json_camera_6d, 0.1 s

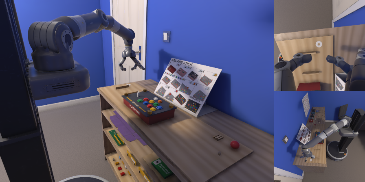R -68 -176 1372, -1 93 36, 94 -12 33, 42, tips 0 -34 158, 30 122 159, 0 31 160, -30 122 159. Base. Camera 477, 1 -93 -36
{"arm": {"position": [-0.068, -0.176, 1.372], "rotation": [-0.350, -0.342, 0.872, 0.937, -0.118, 0.329], "gripper": 0.042, "thumb": [0.000, -0.034, 0.158], "index": [0.030, 0.122, 0.159], "middle": [0.000, 0.031, 0.160], "ring": [-0.030, 0.122, 0.159]}, "base": [0.000, 0.000, 0.000]}

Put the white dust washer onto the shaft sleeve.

{"arm": {"position": [-0.068, -0.158, 1.379], "rotation": [-0.350, -0.343, 0.872, 0.937, -0.119, 0.330], "gripper": 0.042, "thumb": [0.000, -0.034, 0.158], "index": [0.030, 0.125, 0.156], "middle": [0.000, 0.031, 0.160], "ring": [-0.030, 0.125, 0.157]}, "base": [0.000, 0.000, 0.000]}
